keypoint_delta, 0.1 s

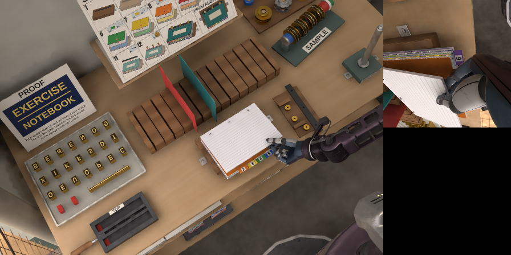R 115 1320 487, -94 3 35, -1 99 -11, 0, tips 12 33 104, 19 44 105, 6 44 105, -8 36 47, -18 35 43. Base. Camera 1413, -8 92 38, 100 9 0

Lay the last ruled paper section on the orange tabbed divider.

R500500500500499500500499500t501510496i499495498m499495498r500500500l500500500 B500500500
